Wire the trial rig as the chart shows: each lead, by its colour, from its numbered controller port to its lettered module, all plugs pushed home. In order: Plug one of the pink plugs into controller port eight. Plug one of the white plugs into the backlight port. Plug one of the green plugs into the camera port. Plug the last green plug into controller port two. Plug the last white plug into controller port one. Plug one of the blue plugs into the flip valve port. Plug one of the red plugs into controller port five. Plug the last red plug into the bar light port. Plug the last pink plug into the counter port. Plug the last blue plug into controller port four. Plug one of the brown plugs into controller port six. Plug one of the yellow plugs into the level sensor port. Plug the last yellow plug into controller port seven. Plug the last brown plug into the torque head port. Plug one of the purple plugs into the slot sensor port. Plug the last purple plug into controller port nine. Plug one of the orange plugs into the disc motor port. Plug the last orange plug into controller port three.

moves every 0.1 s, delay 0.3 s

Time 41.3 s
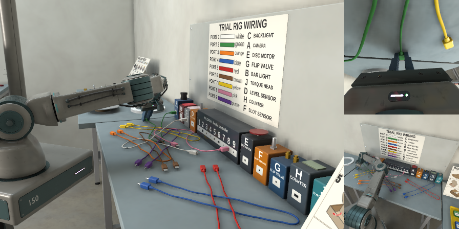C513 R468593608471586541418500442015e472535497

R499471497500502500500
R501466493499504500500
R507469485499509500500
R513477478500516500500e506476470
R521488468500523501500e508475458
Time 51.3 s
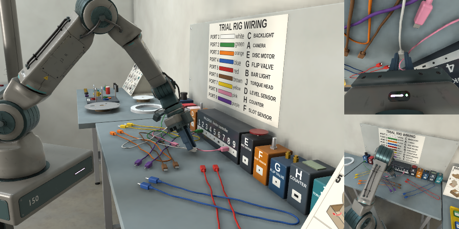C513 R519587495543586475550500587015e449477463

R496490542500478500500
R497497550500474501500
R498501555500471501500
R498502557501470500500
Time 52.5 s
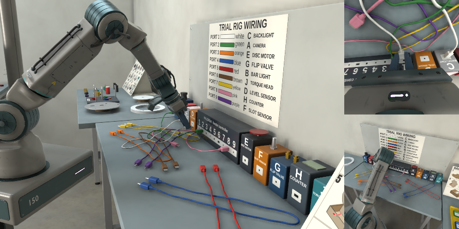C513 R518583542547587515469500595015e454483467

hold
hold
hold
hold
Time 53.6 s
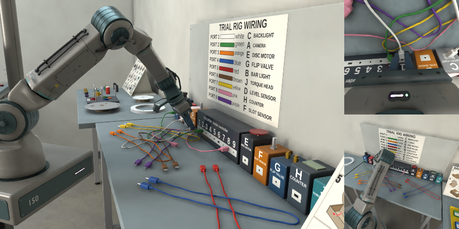C513 R523584544547587515469500595015e458487469

R508500503501499499500
R511500504
R512500505
R512500505
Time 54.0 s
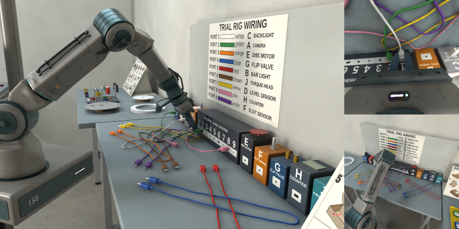C513 R525584545547587515469500595015e459489470

hold
hold
R505500503
R501500501501500498514
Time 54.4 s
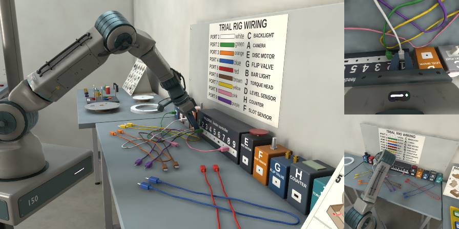C513 R527584545546588515469501595015e461491470

R500500501501500498512
hold
hold
R500499499
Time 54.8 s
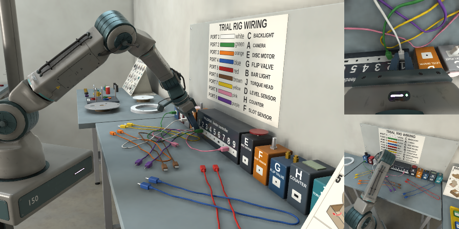C513 R527584545547587515469501595027e460490470

R497495498
R494490497500499500500
R489485494500498500500
R487483489500496500500
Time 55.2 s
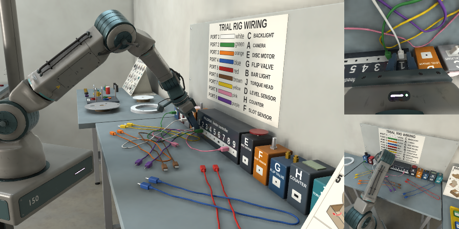C513 R527584545548587515469500595027e460489470

R484484481500490500500e488484471
R484488471500483500503
R485495459500476501500
R484499452500470501500
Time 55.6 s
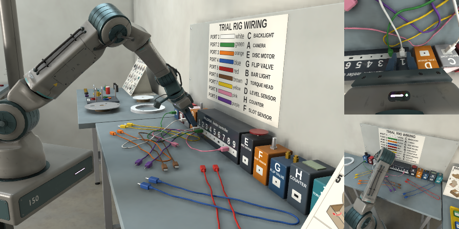C513 R523579543547586517466500594027e456484467

R484502447500467500500e499515418
R483502445500466500500e501531409
R483502444500466501500e499545407
R482501444501465501500e495556412
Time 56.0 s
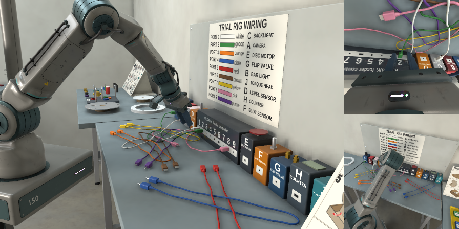C513 R516576528539587531438500578030e452480445

R482501443501465500500e490560423
R482501442501465500500e486558436
R481502442500465501500e485553450
R481502442500465501500e485545462
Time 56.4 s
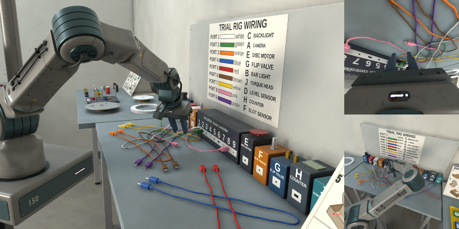C513 R509576504520587545408500540030e451496409

R481502442500465501500e486538471
R481502441500465500500e487530478
R482502440500465500500e488524483
R482502439499465501500e489518487
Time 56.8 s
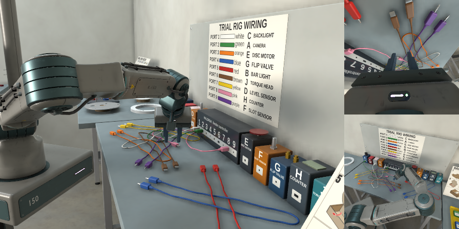C513 R501577480496587550400501492030e444517386

R483502440499466501500e492514491
R484503442499467501500e492511492
R486505451500472501500e493503495
R489508462500478501500e493492498
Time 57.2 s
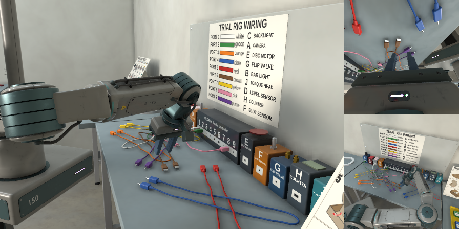C513 R493577455473587542416501445030e438528378

R493510475499486501500e495489500
R497510486499492500500e498492501
R499509495e500493502
R500507499e500493502
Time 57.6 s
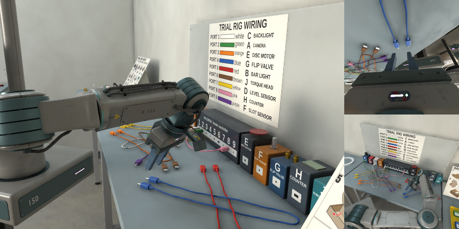C513 R487579435459587529444501417030e435529376

R500503500e500496501
Re501498501
hold
hold
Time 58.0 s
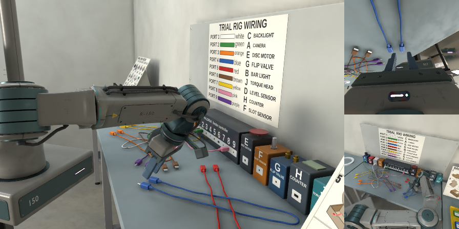C513 R486583432457587525450500413030e434526376

hold
R498504501500501500500
R495509502500502500500
R493512502500503500500
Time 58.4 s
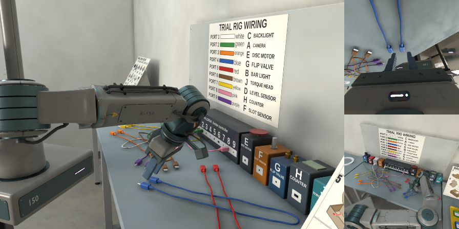C513 R486583432457587525450500413030e434525376

R494512501
R497513501
R499514500500501500500
R500512500
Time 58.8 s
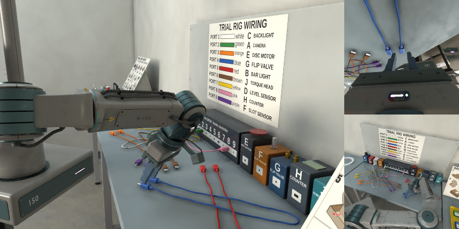C513 R484587432458587526448500415030e433526375

R500508500
R500504500
hold
R500501500500500500470
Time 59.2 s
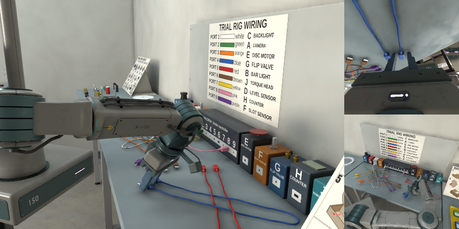C513 R484592432458587527447500415030e432529375

hold
hold
hold
hold
hold
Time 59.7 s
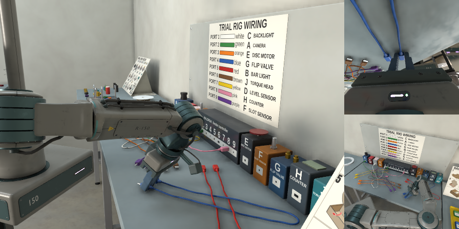C513 R484593432458587527447500415015e433529375

R499493500
R499483499
R499472499500501500500e496488501
R502467499500504500500e496486502
R508470499500509500500
